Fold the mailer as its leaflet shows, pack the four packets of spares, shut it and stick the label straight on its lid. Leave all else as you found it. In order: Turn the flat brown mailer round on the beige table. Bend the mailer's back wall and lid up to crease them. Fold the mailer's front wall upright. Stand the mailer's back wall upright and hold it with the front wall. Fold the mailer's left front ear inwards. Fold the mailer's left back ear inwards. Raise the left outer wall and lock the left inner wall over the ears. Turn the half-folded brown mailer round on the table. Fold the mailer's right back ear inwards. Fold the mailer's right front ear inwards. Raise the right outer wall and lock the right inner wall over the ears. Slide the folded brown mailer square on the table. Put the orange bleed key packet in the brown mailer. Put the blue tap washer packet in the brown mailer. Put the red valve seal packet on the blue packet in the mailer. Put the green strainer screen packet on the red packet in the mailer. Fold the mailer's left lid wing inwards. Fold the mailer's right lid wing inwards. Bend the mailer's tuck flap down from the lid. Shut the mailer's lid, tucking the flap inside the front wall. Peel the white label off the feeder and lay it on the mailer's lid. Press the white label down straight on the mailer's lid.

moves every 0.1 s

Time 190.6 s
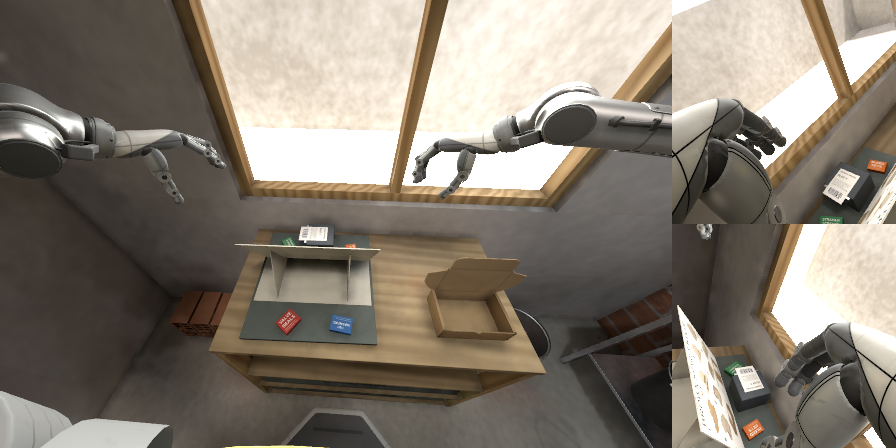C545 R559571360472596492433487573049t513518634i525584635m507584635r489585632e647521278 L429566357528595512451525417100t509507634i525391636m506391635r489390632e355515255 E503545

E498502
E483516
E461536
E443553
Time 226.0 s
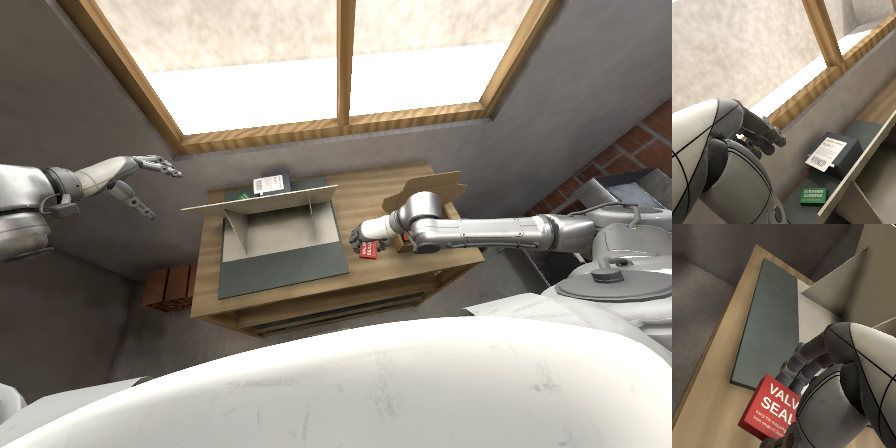C558 R530659331499600501400499509050t513517634i525582635m506583635r489582632e634585301 L400602341524595519473525407100t509507634i525391636m506391635r489390632e349526233 E489558

R554498522499493499500t499514498
R553498523499493499500t499514498
R553498524500494500500t499514498
R553499524500494500500t499514498
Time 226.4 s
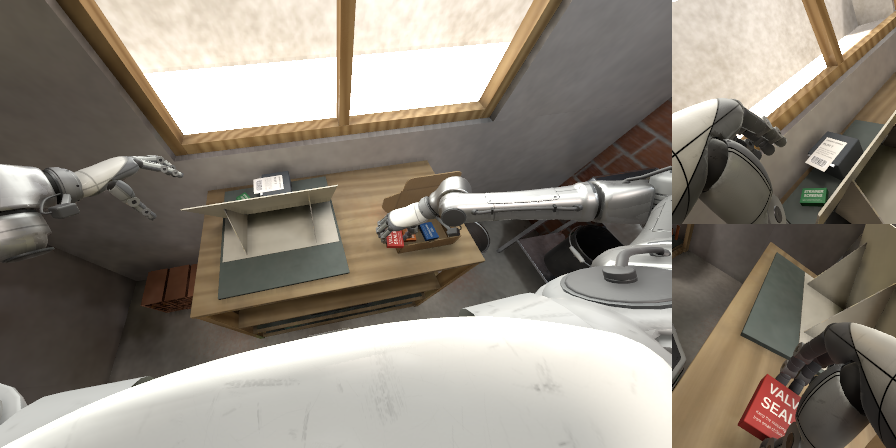C558 R555659342500600501400500499050t513517634i525582635m506583635r489582632e641563303 L400602341524595519473525407100t509507634i525391636m506391635r489390632e349526233 E489558

R553498524500493499500t499514498
R553498523499493499500t499514498
R552498522499493499500t499514498
R551499522499493500500t499514498
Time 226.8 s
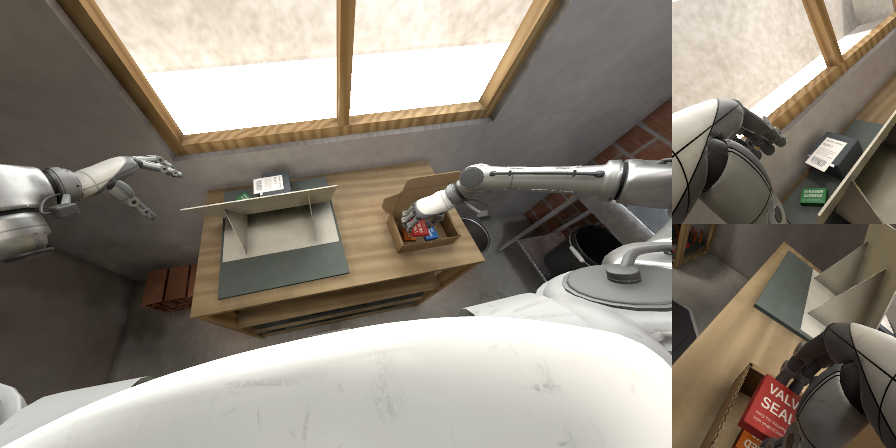C558 R574658351500600501400500491050t513517634i525582635m506583635r489582632e643555302 L400602341524595519473525407100t509507634i525391636m506391635r489390632e349526233 E489558

R552498523499493500500t499514498
R549499521499493500500t499514498r500497499
R531499513500495499500t498514498
R511500504t498514498m501496499
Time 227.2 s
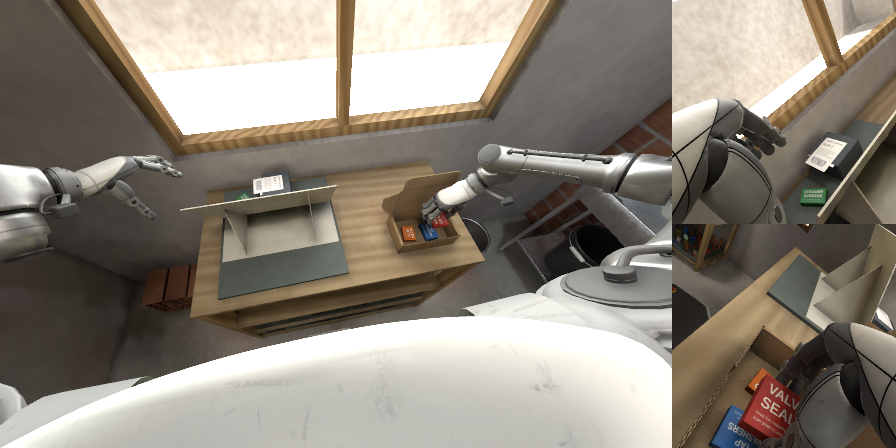C558 R592658359499600501402499482050t513516634i525582635m506582635r489582631e643556301 L400602341524595519472525407100t509507634i525391636m506391635r489390632e349526233 E489558

Rt498514498r500498500
Rt498514498
Rt498514498
Rt498514498
Rt498514498
